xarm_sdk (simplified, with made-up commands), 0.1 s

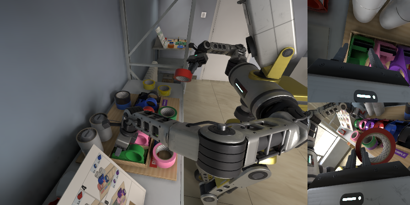R 287 -223 277, 40 79 -46, 72 -59 -38, 17. L 603 190 89, 37 -2 -93, -6 -100 0, 61. Base. Camera 421 546 605, 8 -80 -59, -99 -11 1
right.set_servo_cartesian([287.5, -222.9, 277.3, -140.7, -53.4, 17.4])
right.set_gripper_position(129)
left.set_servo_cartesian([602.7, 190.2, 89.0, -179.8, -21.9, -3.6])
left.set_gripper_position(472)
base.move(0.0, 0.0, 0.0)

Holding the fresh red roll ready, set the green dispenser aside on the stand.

right.set_servo_cartesian([287.3, -223.0, 277.6, -140.7, -53.5, 17.4])
right.set_gripper_position(2)
left.set_servo_cartesian([607.3, 189.8, 77.3, -179.8, -22.1, -3.7])
